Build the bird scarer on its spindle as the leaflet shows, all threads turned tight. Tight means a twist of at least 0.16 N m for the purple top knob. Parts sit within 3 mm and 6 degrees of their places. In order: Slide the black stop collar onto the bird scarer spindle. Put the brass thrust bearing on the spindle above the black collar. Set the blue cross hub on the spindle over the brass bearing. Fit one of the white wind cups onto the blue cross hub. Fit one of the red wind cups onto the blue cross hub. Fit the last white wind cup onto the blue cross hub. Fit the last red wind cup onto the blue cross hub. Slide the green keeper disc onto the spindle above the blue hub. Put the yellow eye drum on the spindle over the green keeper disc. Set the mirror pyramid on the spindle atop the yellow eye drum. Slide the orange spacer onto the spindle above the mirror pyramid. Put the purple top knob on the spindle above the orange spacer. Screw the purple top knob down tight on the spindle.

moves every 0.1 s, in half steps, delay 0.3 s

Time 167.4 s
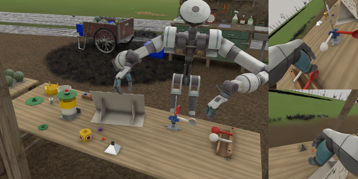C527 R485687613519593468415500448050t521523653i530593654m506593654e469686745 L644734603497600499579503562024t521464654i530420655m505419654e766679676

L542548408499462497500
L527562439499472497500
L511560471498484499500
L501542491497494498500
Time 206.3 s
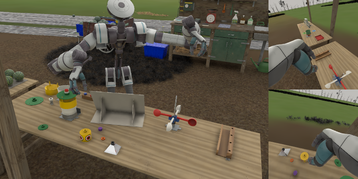C527 R408687612532593481448500415050t521523653i530593654m506593654e334686722 L616634667481593468413500549028t521467653i530418654m506417654e635648789

B497489505
B497491504
B498493502
B499495502
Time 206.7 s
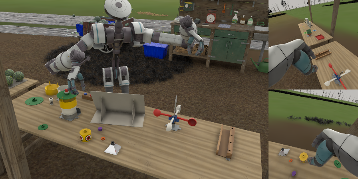C527 R406687611532593481450500414050t521523653i530593654m506593654e330686720 L612634670482593467412500548028t521467653i530418654m506417654e629648792

hold
hold
hold
hold
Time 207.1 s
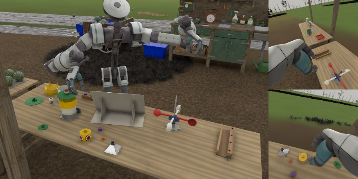C527 R405687611532593481450500413050t521523653i530593654m506593654e327686718 L610634671482593467412500547028t521467653i530418654m506417654e626648793

hold
hold
hold
hold
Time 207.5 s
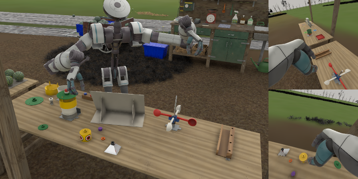C527 R405687611532593482450500413050t521523653i530593654m506593654e327686718 L611634671482593467412500547028t521467653i530418654m506417654e626648794

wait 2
Rt500495502i499506502m500493497
Rt500484502i497519502m500479484
Rt500472501i494525501m502465462
Rt500470498i493524498m502469452
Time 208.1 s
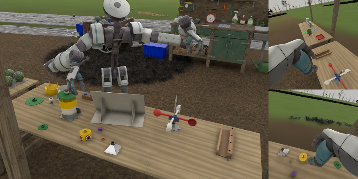C527 R405687611532593482450500413050t521523653i530593654m506593654e327686718 L611634671482593467412500547028t521467653i530418654m506417654e626648794

Rt501479497i495518496m502484459
Rm501498480
Rm500499490
Rm500499496
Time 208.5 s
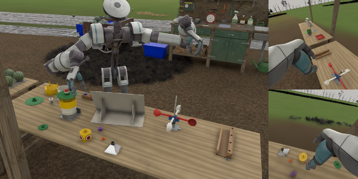C527 R405687611532593482450500413072t521496654i524620656m508558617e327686718 L611634671482593467412500547028t521467653i530418654m506417654e626648794

R498500499t500501501i500498501m500499497
R494502498t499505501i499494501
R486504496500498500500t499508501i499491501
R474508493500496500500t500511501i500490501
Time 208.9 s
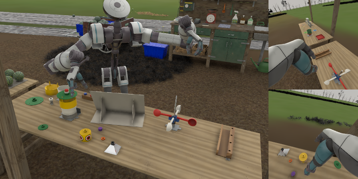C527 R405687611532593482450500413085t522486652i522629653m508554594e327686718 L611634671482593467412500547028t521467653i530418654m506417654e626648794

R459512490498496499500t500512501i500491501
R445518486499494497500i500490500
R432522483499490497500i500489500
R425528481499488497500t500501498i500490498
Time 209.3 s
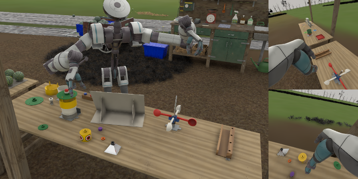C527 R402687610532593482451500413073t521493653i521619654m508554593e326685720 L611634671482593467412500547028t521467653i530418654m506417654e626648794

R421532483498488496500t500504499i501490493
R421538483498488496500t500508499i502490487e457476546
R423540484497488498500t500509499i503491484
R424544485498486496500t500510493i502492488
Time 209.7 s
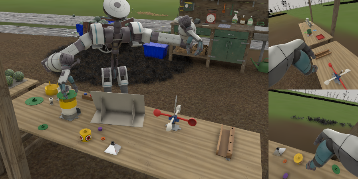C527 R389692607535592484457500410057t522503654i521606654m508554593e318683727 L611634671482593467412500547028t521467653i530418654m506417654e626648794

R428548487499486497500t502511485i502491494
R430552491499486497500t502511482i500497498
R431556497498486496500t501509486i500497499
R432558502498486496500t500508493i500497499
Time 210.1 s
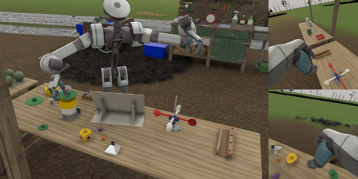C527 R374700604538592486466500406040t522513652i524592637m508554593e310678736 L611634671482593467412500547028t521467653i530418654m506417654e626648794

R434560508498486496500t499500502i500499500
R438560513499486497500t500503502i501493498m500500498
R440562516499486497500t501497499i500499500m500500499
R442562520499486497500t501501497i500499500
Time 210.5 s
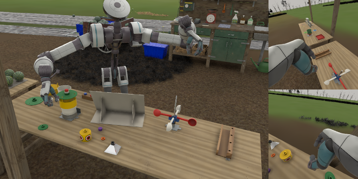C527 R360711603541591490476500403024t524526633i525587635m508554593e306677742 L611634671482593467412500547028t521467653i530418654m506417654e626648794

R445564524499486497500t501503498m500500501
R448564526499486497500
R450564527499486497500t500503500
R453566529500486496500t500508498i501492498m500500498e505528518
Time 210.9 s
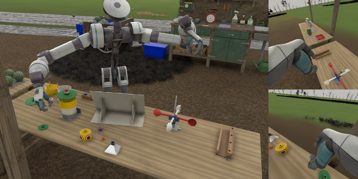C527 R347723606544590494486500401023t524526634i525584635m508554592e304677748 L611634671482593467412500547028t521467653i530418654m506417654e626648794

R456570529500486496500t500501500i500500501m500500501
R460572526499486497500i500502501m500500501
R464576527501488498500m500500501
R473572521501490498500
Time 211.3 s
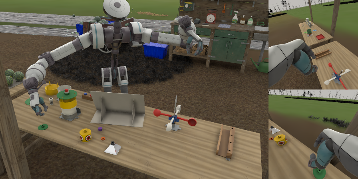C527 R337736612546589498497500400017t524531633i526583635m508554592e304682752 L611634671482593467412500547028t521467653i530418654m506417654e626648794

R481570514500490500500
R490562508500494500500
R496550502500496500500
R500532500
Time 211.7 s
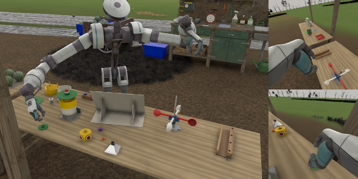C527 R329751618548588502505500400018t524531633i526585635m508554593e308691754 L611634671482593467412500547028t521467653i530418654m506417654e626648794

R500520500
hold
R500502500
hold
